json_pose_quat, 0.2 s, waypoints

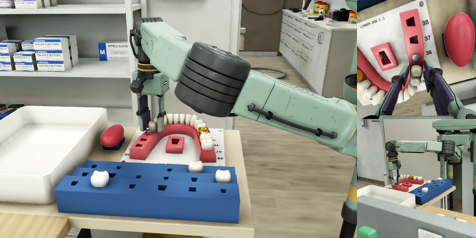R 627 -320 50, 0 0 -100, 84 -55 0, 33. Base. Camera 684 502 402, -14 -91 -38, -99 16 -1
{"arm": {"position": [0.627, -0.320, 0.050], "rotation": [0.001, 0.880, 0.475, 0.000], "gripper": 0.033}, "base": [0.000, 0.000, 0.000]}

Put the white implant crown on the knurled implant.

{"arm": {"position": [0.629, -0.315, 0.073], "rotation": [0.001, 0.903, 0.429, 0.000], "gripper": 0.039}}
